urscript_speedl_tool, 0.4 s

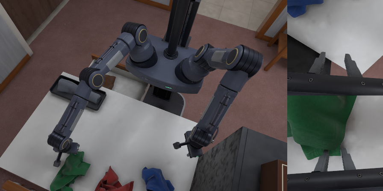R -333 1126 248, 0 100 0, -100 0 8, 28. L 261 988 237, 0 100 0, -15 0 99, 44. Base. Camera 1940, 4 88 47, 100 -5 0

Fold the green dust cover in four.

speedl(in_tool([0.000, -0.008, 0.000, 0.01, 0.01, 0.00]), a=5) # right
rq_move(208) # right
speedl(in_tool([0.000, 0.000, 0.000, 0.00, 0.00, 0.00]), a=5) # left
rq_move(152) # left
set_base([0.000, 0.000, 0.000])
